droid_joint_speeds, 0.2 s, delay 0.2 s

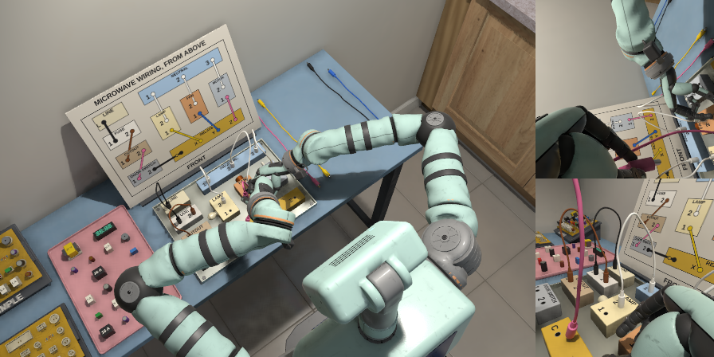R joints 77 61 -77 103 112 -31 38, 500 -49 85, -32 56 -76, 87 50 0, 12, tips 13 22 104, 13 57 105, 5 37 62. L joints 99 42 -53 129 97 -126 76, 438 22 283, 55 34 -76, -59 81 -7, 2, tips 13 -29 104, 14 -48 106, 6 -38 53. Torso joints 232. Base. Camera -34 226 1289, 42 -23 -88, -58 -81 -6

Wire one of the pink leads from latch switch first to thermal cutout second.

[0.03, -0.06, -0.06, 0.00, -0.13, 0.07, 0.11, 0.85, 0.000, 0.000, 0.000, 0.000, 0.000, 0.000, 0.000, 0.000, 0.000, -0.02, 0.02, 0.02, 0.00, 0.00, 0.01, -0.03, 1.00, 0.000, 0.000, 0.000, 0.000, 0.000, 0.000, 0.000, 0.000, 0.000, 0.000, 0.000, 0.000, 0.00]
